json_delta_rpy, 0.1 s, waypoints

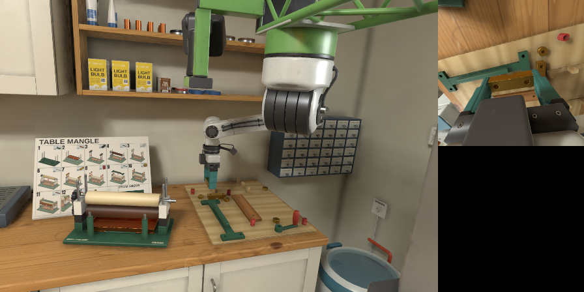R 803 63 1024, 0 0 -100, 100 1 0, 80. Base. Camera -210 300 1423, 94 -25 -23, -24 -97 6

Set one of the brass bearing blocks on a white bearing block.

{"arm": {"position": {"x": -10.6, "y": 53.4, "z": 14.6}, "rotation": {"roll": 0.0, "pitch": 0.2, "yaw": 1.2}, "grip": 0.74}}
